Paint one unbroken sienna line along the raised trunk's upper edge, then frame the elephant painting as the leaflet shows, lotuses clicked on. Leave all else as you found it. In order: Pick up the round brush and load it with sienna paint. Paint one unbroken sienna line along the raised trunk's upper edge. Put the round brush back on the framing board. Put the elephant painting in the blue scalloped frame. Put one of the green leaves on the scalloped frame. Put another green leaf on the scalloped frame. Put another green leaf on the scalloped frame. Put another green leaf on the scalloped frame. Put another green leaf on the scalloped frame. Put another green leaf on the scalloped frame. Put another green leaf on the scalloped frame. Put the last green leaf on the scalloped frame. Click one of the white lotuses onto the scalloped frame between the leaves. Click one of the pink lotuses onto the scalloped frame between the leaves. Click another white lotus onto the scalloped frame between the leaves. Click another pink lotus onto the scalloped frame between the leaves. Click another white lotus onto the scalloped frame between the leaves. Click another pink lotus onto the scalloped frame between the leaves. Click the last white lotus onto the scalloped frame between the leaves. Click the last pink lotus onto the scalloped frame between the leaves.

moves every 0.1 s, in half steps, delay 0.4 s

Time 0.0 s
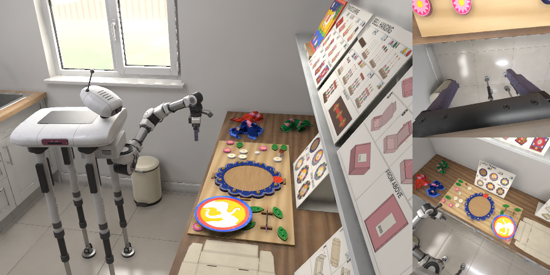C526 R487728717500600500496500400110e417711756

hold
R500498500
R500492500e500492500
R500484500e500482500
R500474500e500472500
R500466500e500466500
R500458500e500460500
R500450500e501454499
R500444500e502450496
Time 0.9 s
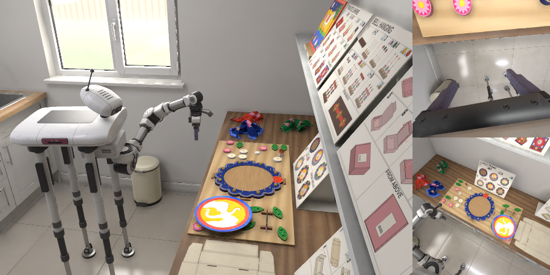C526 R487725717500600500496500400110e416708756

R500450500e500454497
R500456500e500458500
R500460500e499458501
R500456500e500456500
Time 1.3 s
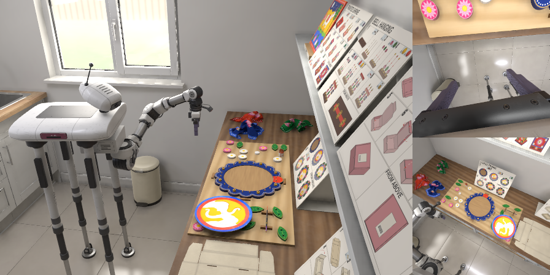C526 R487718717500600500496500400110e417702755

R500456500e500456500
R500456500e500456500
R500456500e500456500
R500458500e500458500
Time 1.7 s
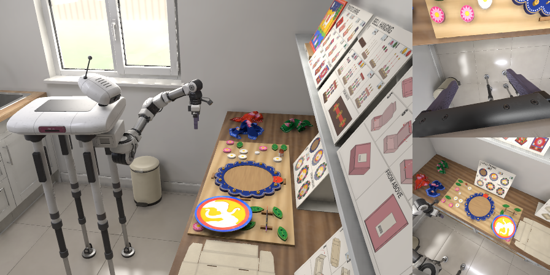C526 R487708717500600500496500400110e417692755

R500458500e500458500
R500460500e500458500
R500458500e500458500
R500458500e500458500
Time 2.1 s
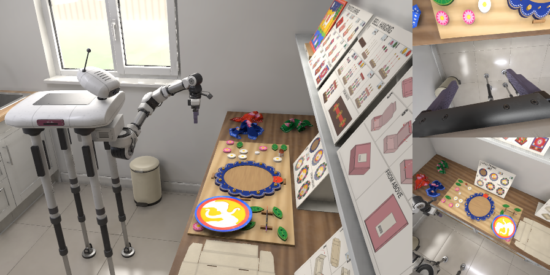C526 R487699717500600500496500400110e417684755

R500458500e500458500
R500460500e500458500
R500460500e500460500
R500460500e500460500
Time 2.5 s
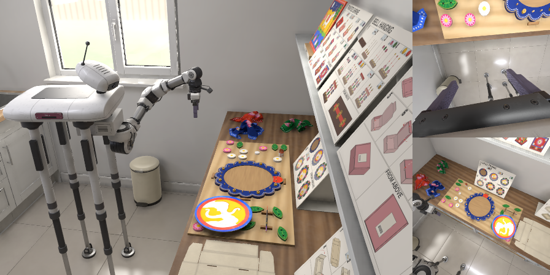C526 R487689717500600500496500400110e417673755

R500460500e500460500
R500460500e500460500
R500458500e500460500
R500460500e500460500
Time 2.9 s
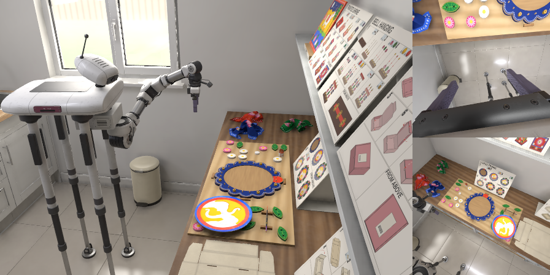C526 R487681717500600500496500400110e417665755

R500460500e500460500
R500460500e500460500
R500460500e500460500
R500462500e500460500
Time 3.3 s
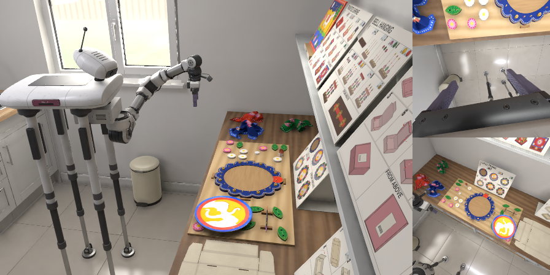C526 R487674717500600500496500400110e417659755

R500462500e500460500
R500460500e500460500
R500460500e501460501
R500462500e500458503
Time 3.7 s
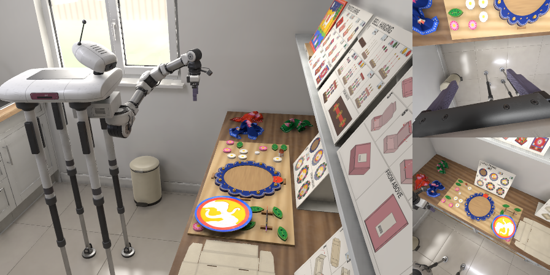C526 R487665716500600500496500400110e417648755

R500466500e498458504
R500472500e498466504
R500480500e499478501
R500490500
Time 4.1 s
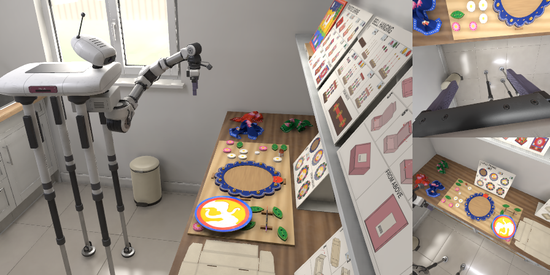C526 R487658717500600500496500400110e417642755

hold
hold
hold
B501500499
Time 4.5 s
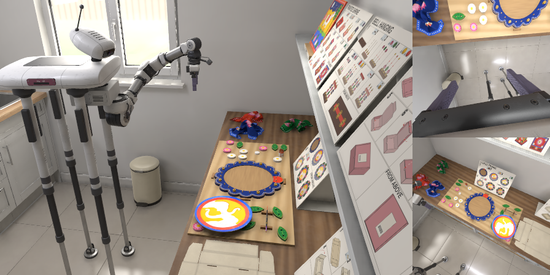C526 R487652716501600500496500400110e416635756

B509497496
B522493489
B538488481
B550484475
B557482471
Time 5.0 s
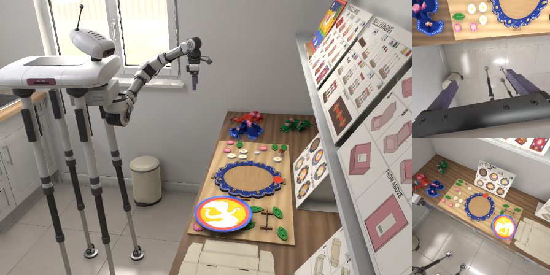C526 R487652716501600500496500400110e418635755

B559481470
B556482471
B549484475
B537488481
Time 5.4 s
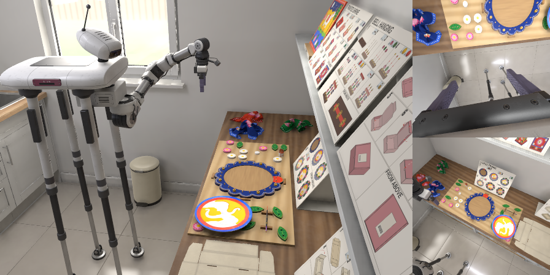C526 R501652704501600499491500400110e432635747

B523493489
hold
hold
hold
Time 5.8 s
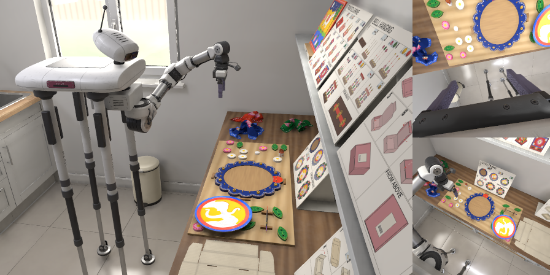C526 R527652679500600500483500401110e463635726

hold
hold
hold
hold
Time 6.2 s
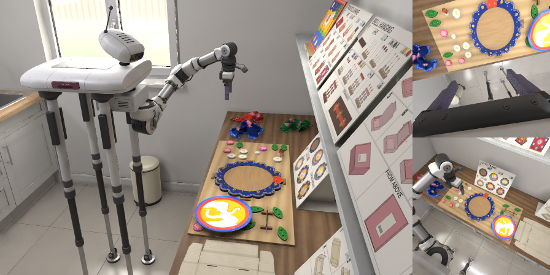C526 R530652676500600500482500402110e465635725

R503510486499494501460
R509524466497488506460
R517540442494480508460
R522552424493474510500
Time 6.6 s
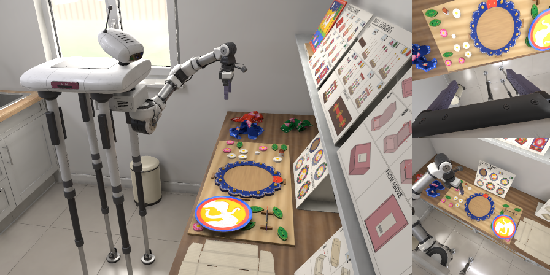C526 R530652676500600500482500402110e466635725

R525560413491470511500
R526564406490468512460
R528564404490466512460e549514464
R528564404490466512460e548514463
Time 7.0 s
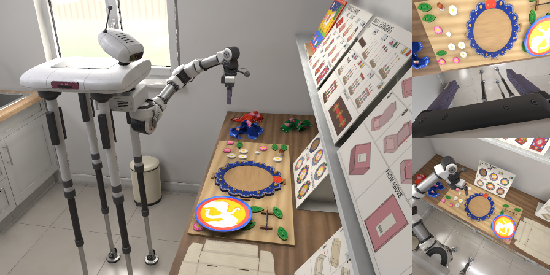C526 R533659665496600496494496400099e471636721

R526564406491466511460
R526564406491466511460
R529564406490466512463
R529564406490466512500
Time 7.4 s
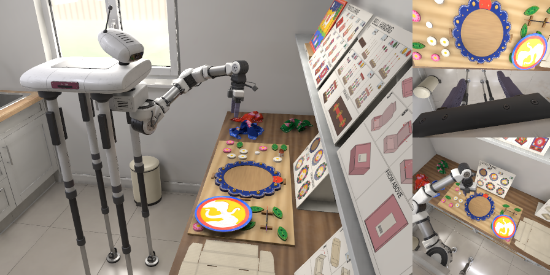C526 R538672646488599488518490402070e482639714

R528564404490466512500
R528562404488466511500
R529562406488466511500e539532451
R531564405491466511500
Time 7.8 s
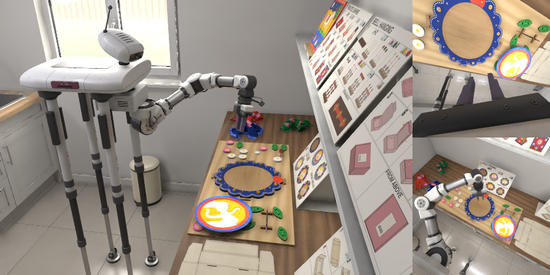C526 R543685627483596479542488410022e492645705

R531564405491466511500
R531564405488466511500
R532564406488466511500
R532562406490466512500
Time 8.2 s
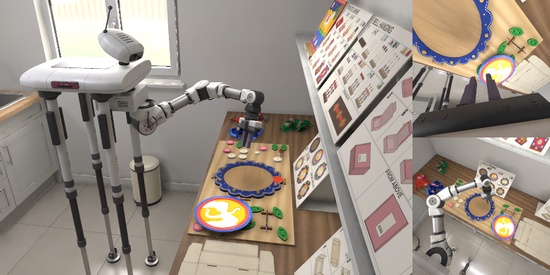C526 R547696610481593470560487421022e498650698

R531562405491466511500
R531564405491466511500
R532562406490466510500
R533564407488466511500
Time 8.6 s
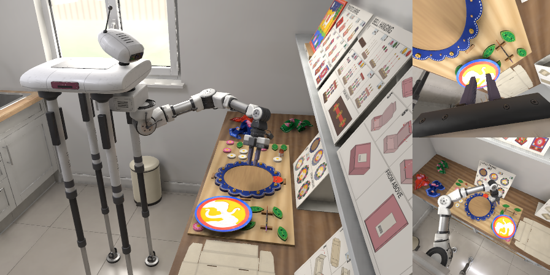C526 R553709591480589459578489438022e506659686

R533564407488466511500
R532566409491468511500
R527570424493472507500e504542438
R521574447494480506500e501540452
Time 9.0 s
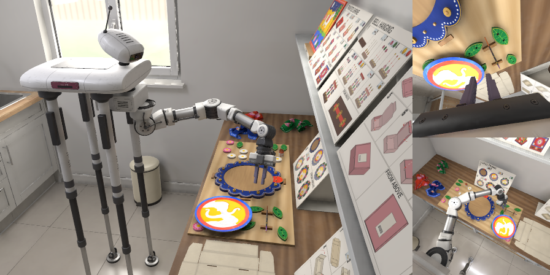C526 R559722572483585450591494459022e511668673

R513568473497488503500
R507554487497494500500
R504528496
hold
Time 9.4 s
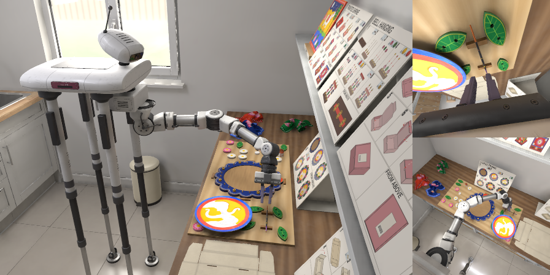C526 R564738554488581442598500480022e512679656

R501498501500500500500
hold
R500500500
hold
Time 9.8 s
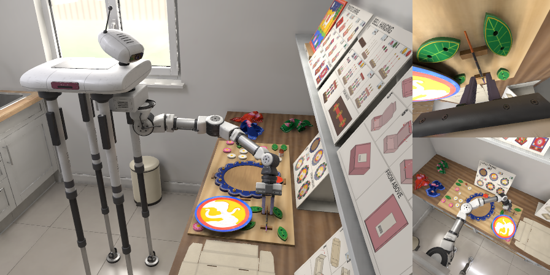C526 R565745552489580441598500482022e512684654

hold
R497508494
R495518489
R495526483
R496526482
R496526482
R498522483
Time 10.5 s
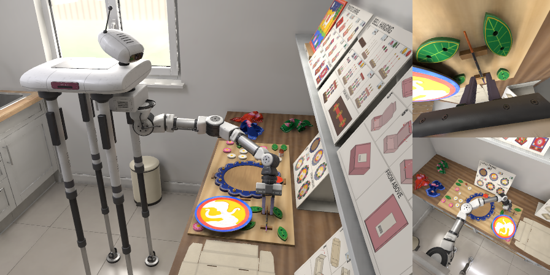C526 R565746551489580441598500482022e512684654

R499514490
hold
hold
R500500500500502500478
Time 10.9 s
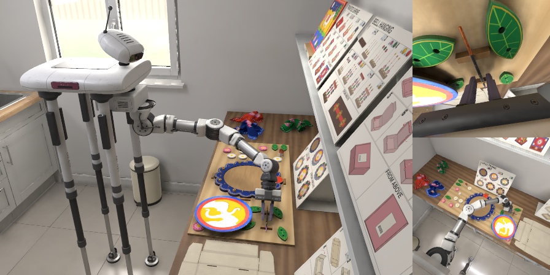C526 R564751548489580441598500482022e512687650

R500500500
R500500500500500500500
hold
hold
hold
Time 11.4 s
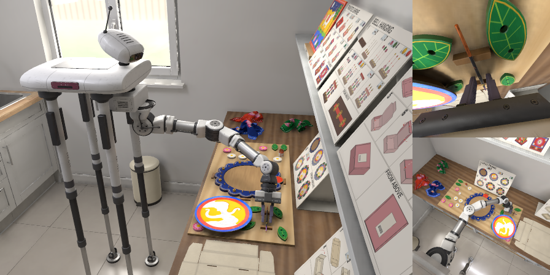C526 R564752547489580441598500482022e511688649

R500496500
R500482500
R501466504
R509456527504504496500
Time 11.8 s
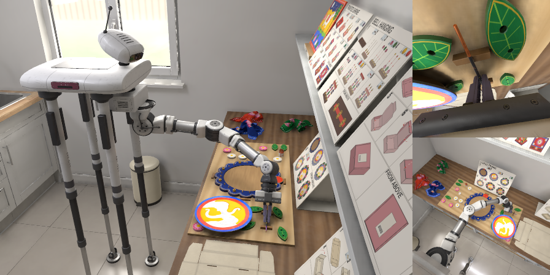C526 R564752547489580441598500482005e511688649

R520456553510508490500
R531464581517512486500
R536474596522514482500
R540478606523516481500
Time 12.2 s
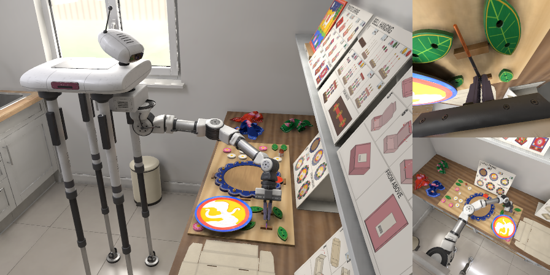C526 R565747549489581442598499481005e512685651

R537478606523516481500
R537478606523514481500
R536478604525514479500
R537478603526516481500
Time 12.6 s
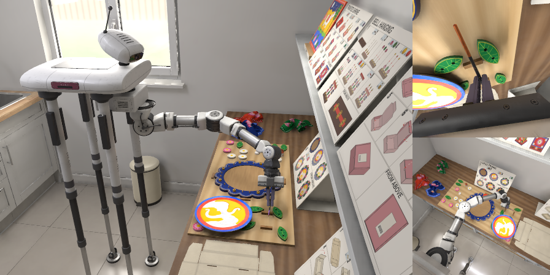C526 R570741564494587452596492473005e512678657

R536476601524516482500e489458535
R536478601523514481500
R533478601523514481500
R532480600523516481500
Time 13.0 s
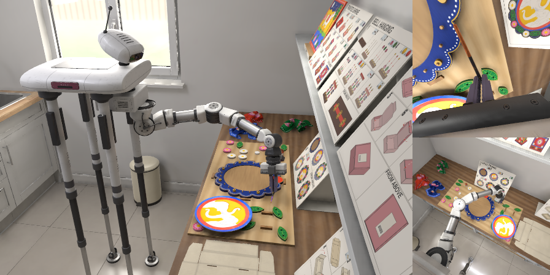C526 R578737585503594467591483461005e512671666

R532478597523516481500
R532480597523514481500
R530480598523514481500
R529480597525516479500
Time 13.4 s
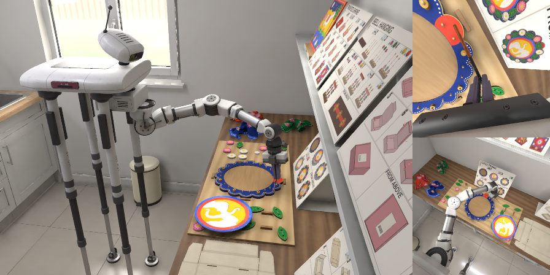C526 R586732606513597481583479449005e510663674

R529480597525516479500
R527482595523514481500
R527482595523514481500
R526482594523514481500e476488545
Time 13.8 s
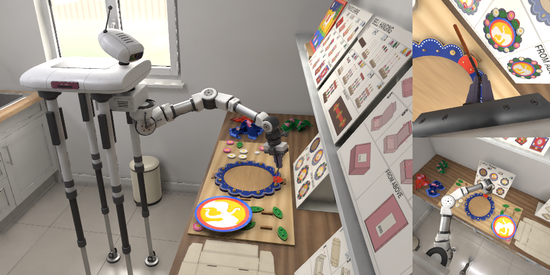C526 R593727628527596496572477435005e505656684

R525484595523514481500e476494548
R523486594523516481500e475496549
R523484594523516481500e475502552
R522486592522514479500e473504550
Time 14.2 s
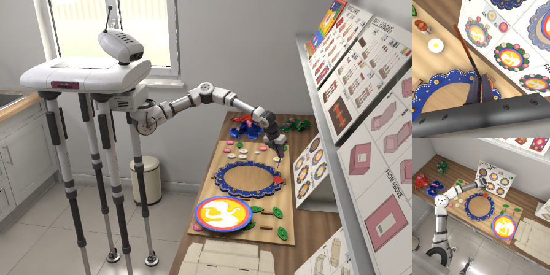C526 R599724647541591508562479424005e501652692

R522488592522514479500e472500546
R522488592525514479500e471496542
R520488594525516479500e472512549
R520490594523516481500e471520550
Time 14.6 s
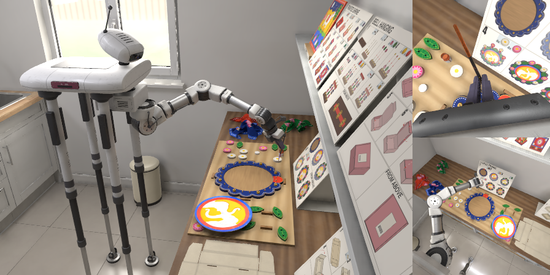C526 R603721666554582516551484415005e496652703

R519494592522514479500
R518496585520514481500
R514504572519512485500
R509520550513508490500
